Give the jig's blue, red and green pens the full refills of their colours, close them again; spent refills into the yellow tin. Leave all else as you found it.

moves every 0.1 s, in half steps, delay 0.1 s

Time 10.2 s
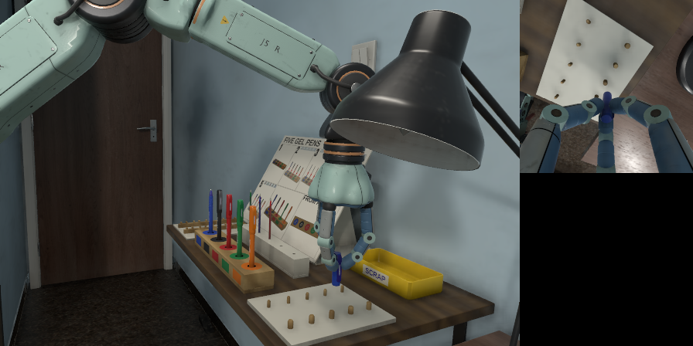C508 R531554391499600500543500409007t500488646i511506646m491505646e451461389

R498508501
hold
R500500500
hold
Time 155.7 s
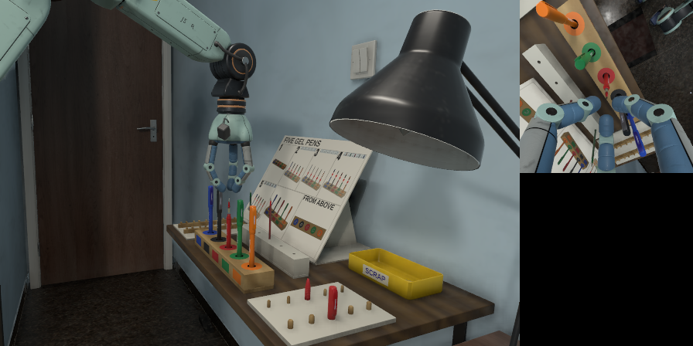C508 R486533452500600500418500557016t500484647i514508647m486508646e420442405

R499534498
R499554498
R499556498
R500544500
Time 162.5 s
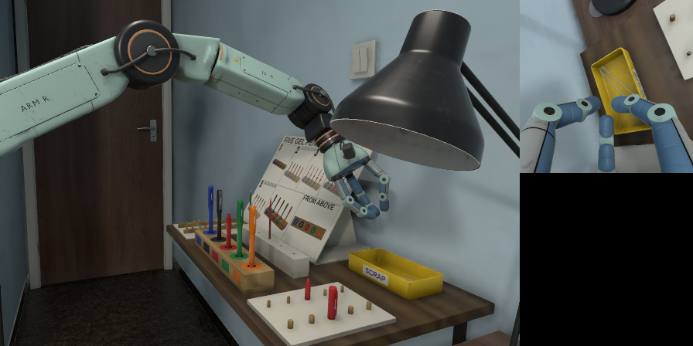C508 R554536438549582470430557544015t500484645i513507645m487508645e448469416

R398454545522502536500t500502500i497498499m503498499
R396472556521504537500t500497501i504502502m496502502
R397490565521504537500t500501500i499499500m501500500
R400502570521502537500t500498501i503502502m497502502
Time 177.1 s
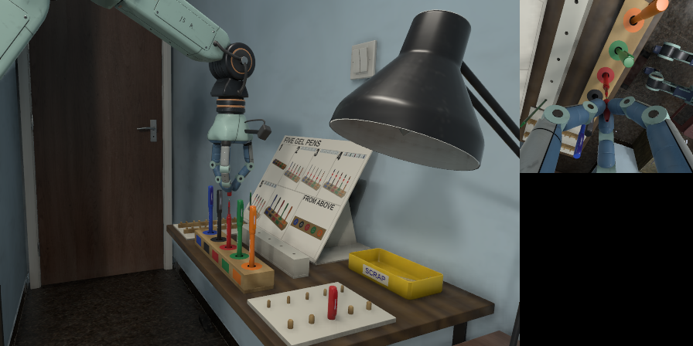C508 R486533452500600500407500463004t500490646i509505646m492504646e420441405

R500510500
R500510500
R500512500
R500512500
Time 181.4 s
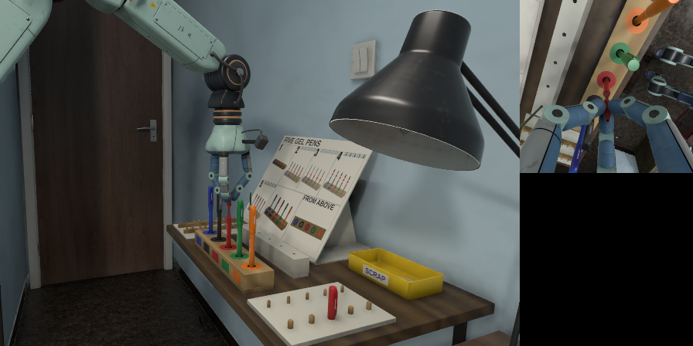C508 R486539453504600498407503463004t500491645i509506646m492505645e420442406

R500508500
R500506500
R500506500
R500506500
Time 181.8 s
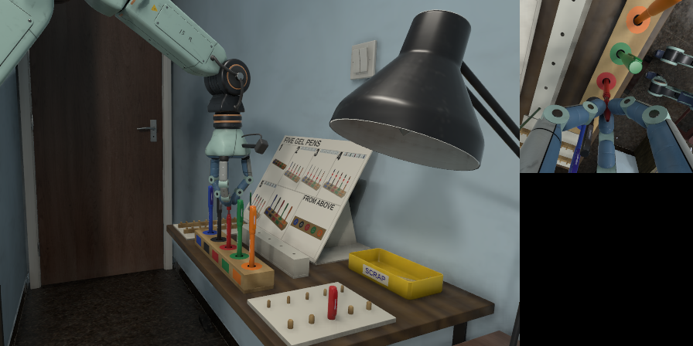C508 R486541453504600499407503463004t500491645i509506646m492505645e421443407

R500508500
R500510500
R500510500
R500506500
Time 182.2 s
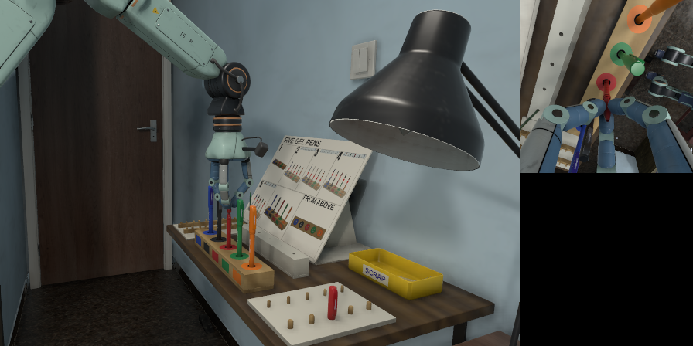C508 R486543453504600499407503463004t500491645i509506646m492505645e421443407

R500506500t501510495m511496495
R500506500
R500504500
R500504500
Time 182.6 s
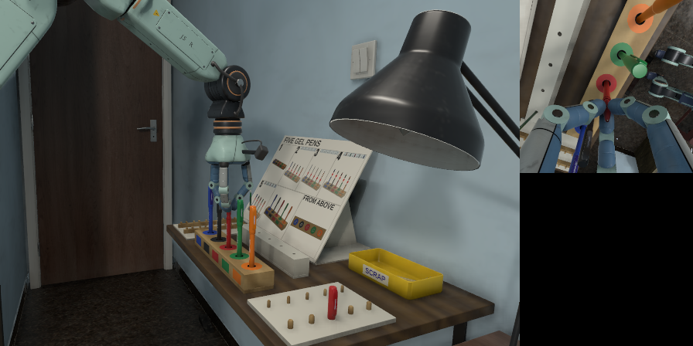C508 R486544453504600499407503463004t500491645i509506646m492505646e422443407

R500500500
hold
Rt501510495m512495494
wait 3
R500502500500548500500
R503504501499596503500
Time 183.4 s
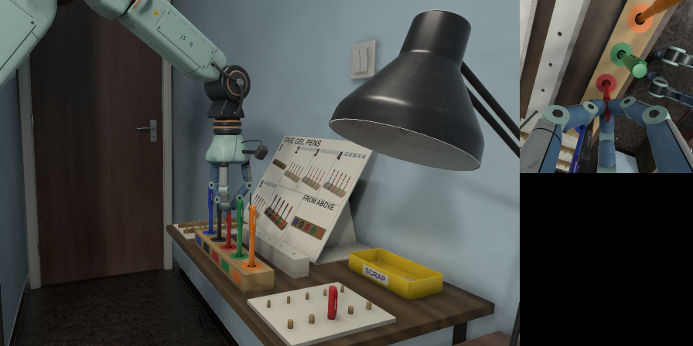C508 R486544453504600498406503467004t500490646i509506646m492505646e422443407

R503504501499612503500
R502504499499602503500
R502504499498564501500
hold
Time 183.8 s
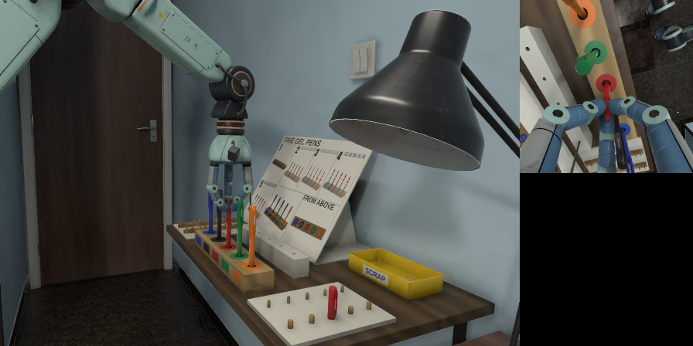C508 R486544453500600497409501542004t500491645i509506646m492505646e423444408

hold
R500502500500500500500t501510495m511494494
Rt501510495
R500504500500508500500t501510494m511494493
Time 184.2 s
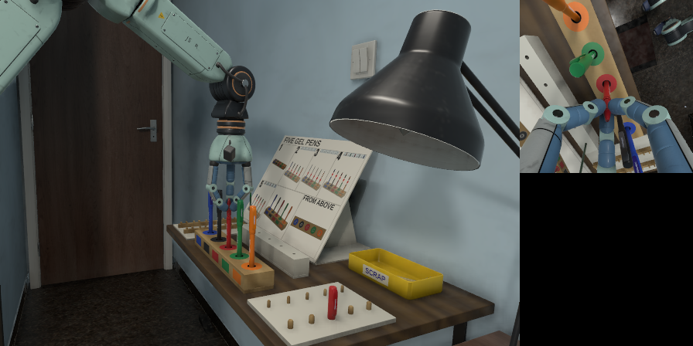C508 R486544453500600497411502546004t500491646i509506646m492505646e423445408

R502504499501546502500t501510494
R503504498499588503500t501510495
R502502496499608503500t501510495m511495494
R501502497499604503500t501509495
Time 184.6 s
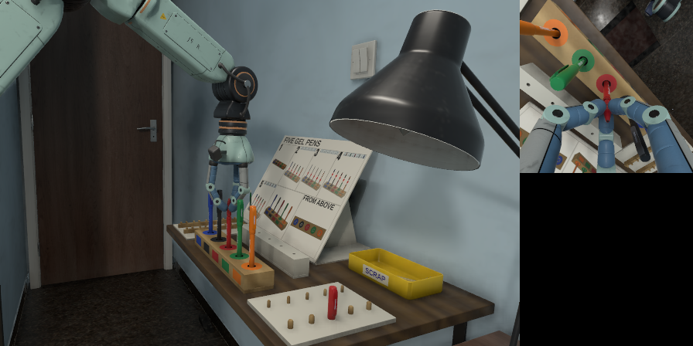C508 R486544452497600498449500586004t500491645i509506646m492504646e424445408

R501502497499564503500t501510495
R502502499500524500500t501510495
Rt501509495
Rt501509495
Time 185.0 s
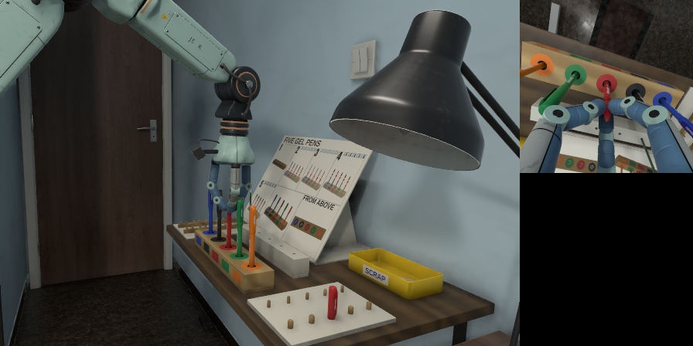C508 R487544452497600499476500597004t500491645i509506646m492505646e425445408

R500502500500506500500t501509495
R500502500499546503500t501509495
R501502497499588503500t501509495m512496494
R501502497499608503500t501510495
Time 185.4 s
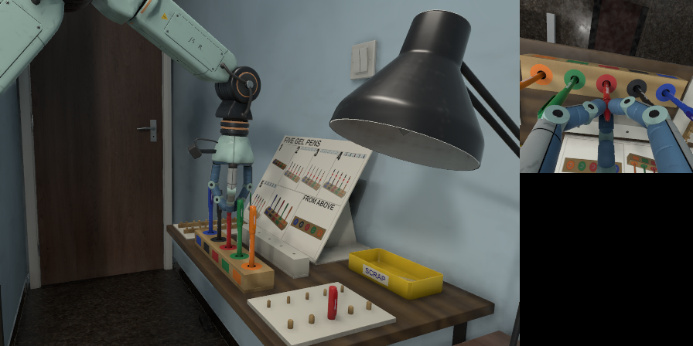C508 R486544452495600500500500600004t500491645i509506646m492505646e425445408

R501502497499606503500t501509495
R501502497500566500500t501509495
R499502498500522500500t501509495
Rt501509495
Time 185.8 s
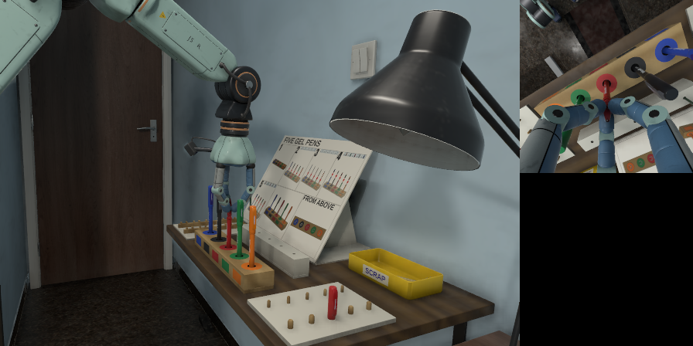C508 R486544452496600503557500582004t500491645i509506646m492505646e424445407

Rt501509495
R502502499500508500500t501509495
R500502500500546500500t501509495
R499502498499588503500t501509495
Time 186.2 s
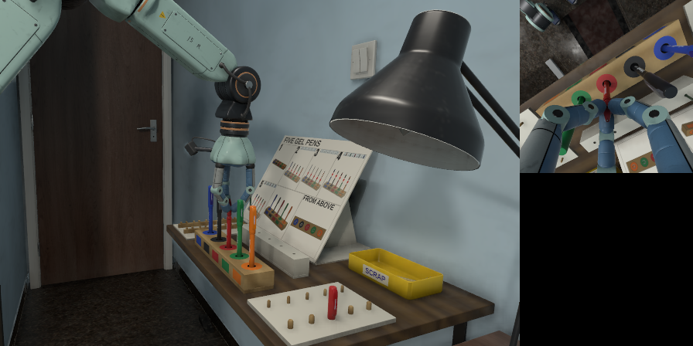C508 R486544452496600504563500577004t500491645i509506646m492505646e424444407

R499502498499610503500t501509495
R499502498499606503500t501509495
R497502499501564502500t501509495m511495494
R500502500500522500500t501509495
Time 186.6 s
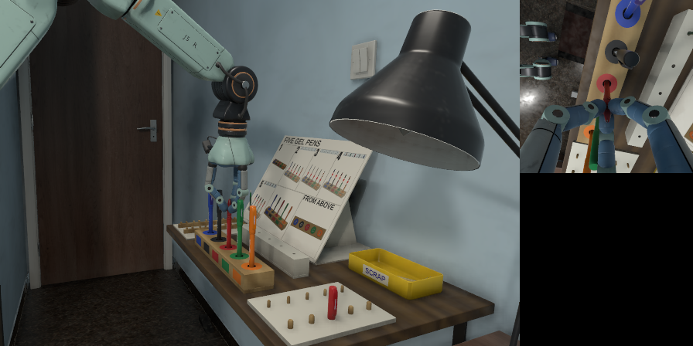C508 R486544452498600507599501512004t500491645i509506646m492505646e423443406

R500502500t501509495
Rt501509495
R500502500500508500500t501509495
R500502500501548502500t501509495
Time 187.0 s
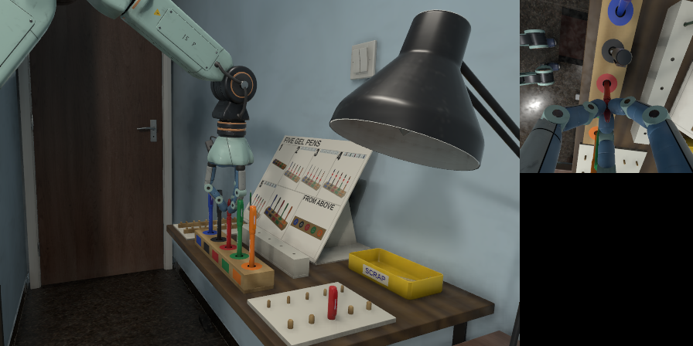C508 R486544452498600506600501510004t500491645i509506646m492505646e423443406

R497502499499590503500t501509495
R497502499499606503500t501509495i485492491
R498502501499604503500t501509495
R498502501500566500500t501509495
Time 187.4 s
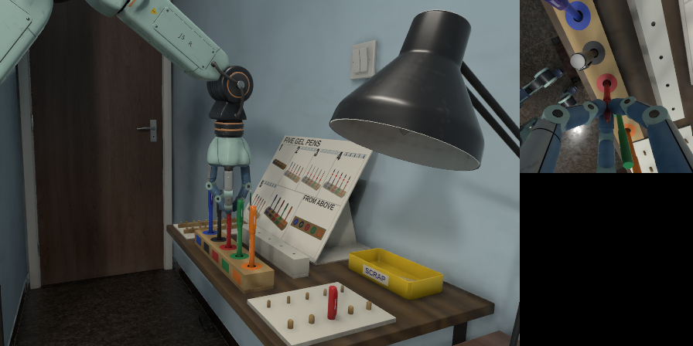C508 R486544452501600507579503439004t500491645i509506646m492505646e421442405

R498502501500522500500t501509496
Rt501509496m512496494
Rt501509496
R502502499500506500500t502509495
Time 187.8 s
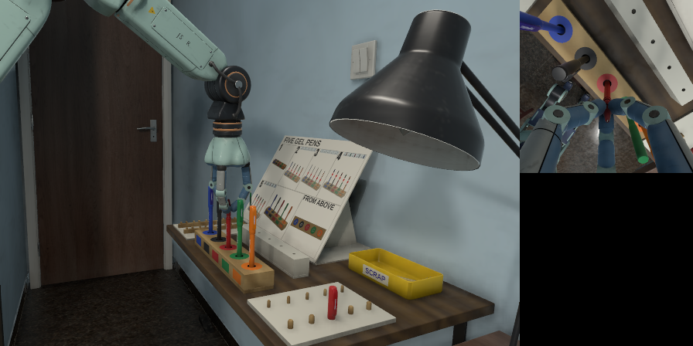C508 R485544452502600507573503431004t500491646i509506646m492505646e421442405

R500502500500540500500t502508495m511496494
R501502502498578501500t501508495i486492491
R499502503499594503500t501508495
R499500503499598503500t501508496
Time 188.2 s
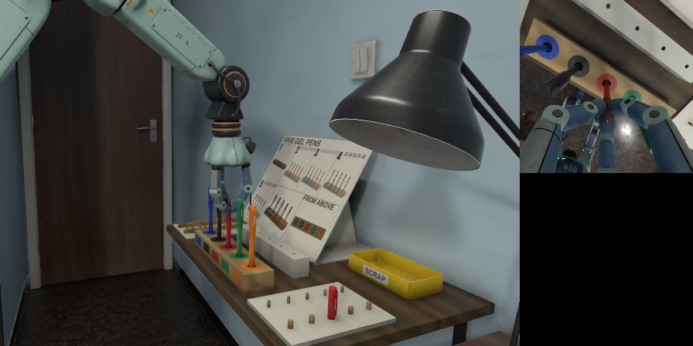C508 R486544452504600505532504405004t500491645i509506646m492505646e421442405

R499500503499600503500t501508496
R499502503500598500500t501508496
R501500502500600500500t501508496m510497495
R501500502499594503500t501508496
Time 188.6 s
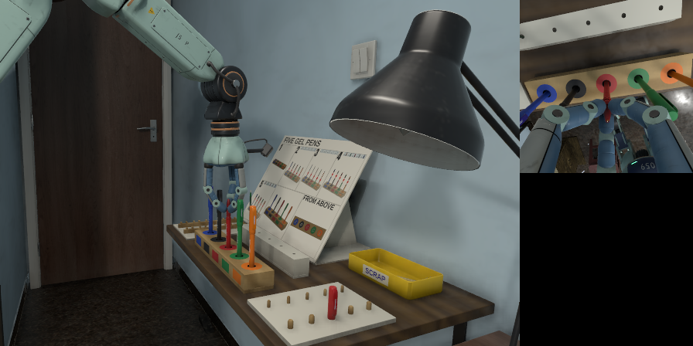C508 R486544452506600502467504406004t500491645i509506646m492505646e420442406

R501500502499558503500t501508496
R500500500500520500500t501508496
Rt501508496
Rt501508496
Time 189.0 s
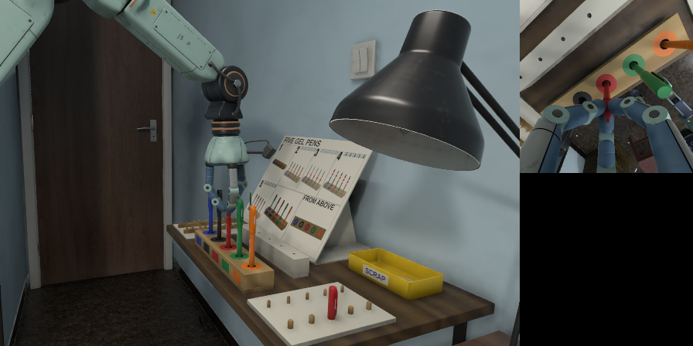C508 R486544453505600501435504424004t500490645i509506646m492505646e421442406

Rt501506497i490494494m508498496
Rt500502499i496498498m503499499
Rt500499500i501501500m499501500
Rt500497500i503502500m497502500
Rt500497500
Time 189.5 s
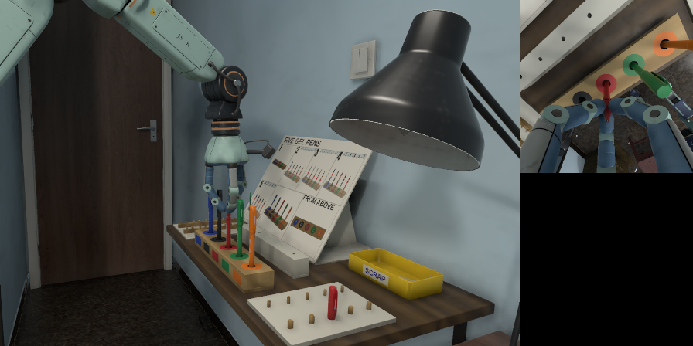C508 R486544453505600501436504424006t500489646i510506646m491505646e421442406

hold
R500500500500492500500m498501500
R502500499498454501500t500498500m498501500
R503500498495414503500t500498501i501500501
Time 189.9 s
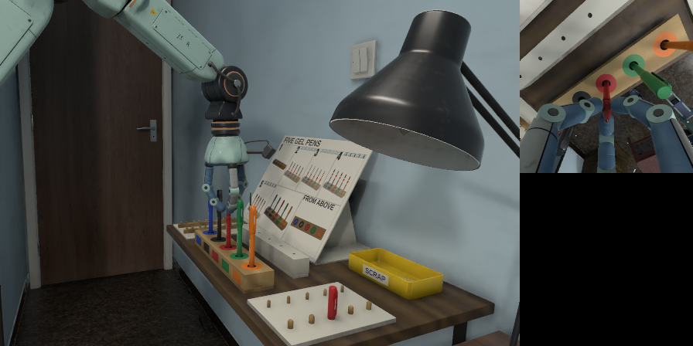C508 R486544452505600501438504422012t500487646i512508646m488507646e421442406

R503500498496396505500
R502502499498394504500
R500500500499392503500i501500500
R501500502500390504500
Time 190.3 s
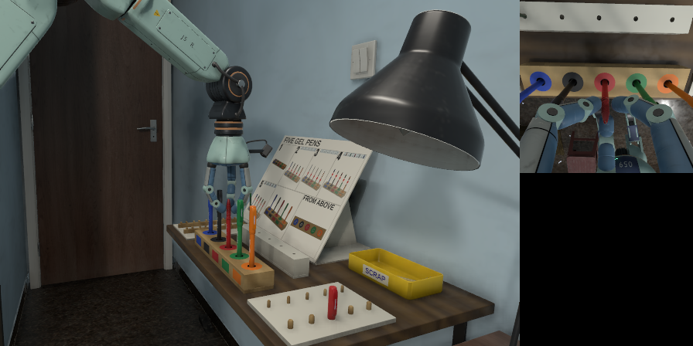C508 R486544452502600500505500400015t500485647i513508647m487508646e422443407

R501500502499392503500
R500500500500392500500
R499500498500394500500
R499500498500392500500
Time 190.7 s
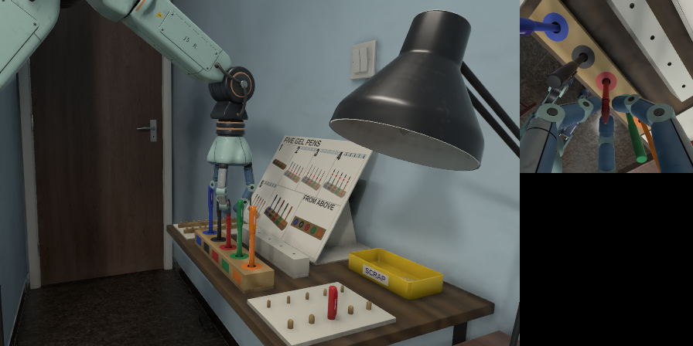C508 R486544452500600500577500437015t500485647i514508647m487508646e423444407

R500500500500392500500
R501500502500390500500
R500500500501390502500
R500500500501394502500
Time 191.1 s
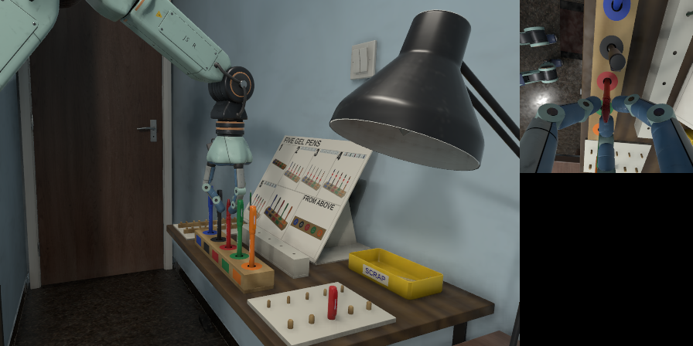C508 R486544452500600500599500515015t500485647i514508647m487508646e423444407

R500500500500392500500
R500500500502392499500
R500500500502392499500
R500500500500390500500
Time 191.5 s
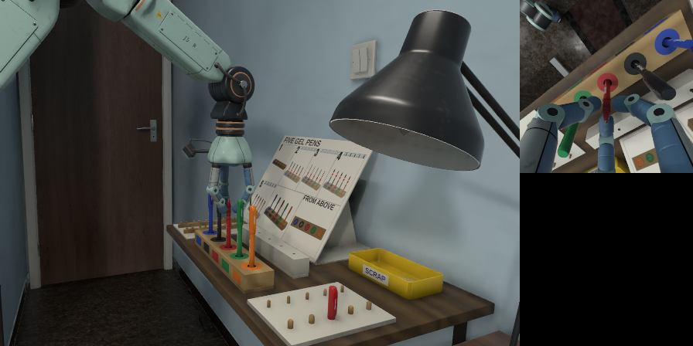C508 R486544452500600500557500582015t500485647i514508647m487508646e423444407

R500500500500390500500
R500500500500392500500
R500500500500394500500
R500500500500392500500
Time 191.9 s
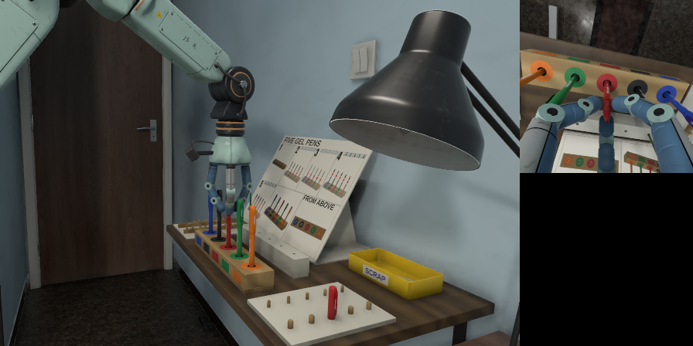C508 R486544452500600500468500595015t500485647i514508647m487508646e423444407

R500500500500392500500
R500500500502392499500
R500500500502392499500
R500500500500394500500
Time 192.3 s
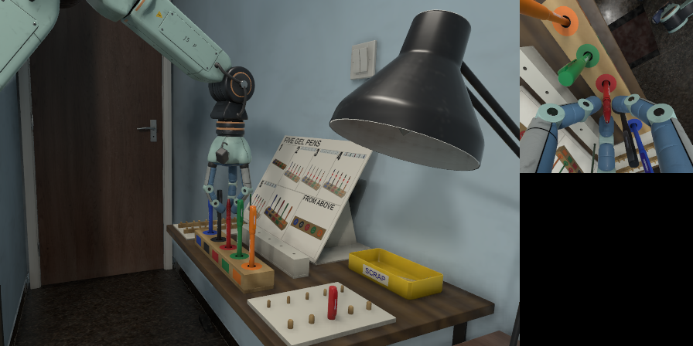C508 R486544452500600500413500549015t500485647i514508647m487508646e423444407

R500500500500392500500
R500500500500400500500t500505500i496498500m503498501
R500500500500438500500
R500500500t500505500i496498500m504498500
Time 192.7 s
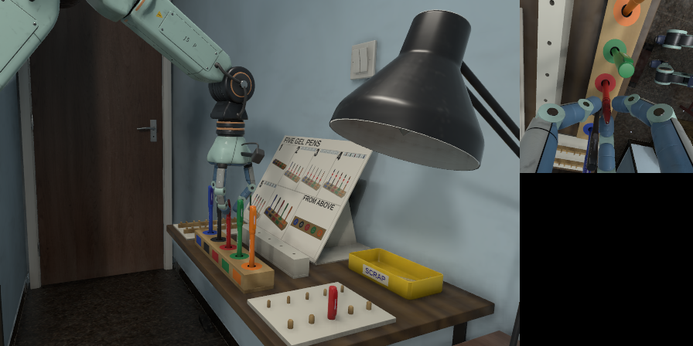C508 R486544452500600500406500467012t500487647i513507647m488507647e423444407

Rt500505500i496497500m505497500
R500500500500508500500t500501500i496497500m501499500
R500500500500546500500t500502499i498499499m503498498
R500500500500586500500t500507496i493496495m509495494
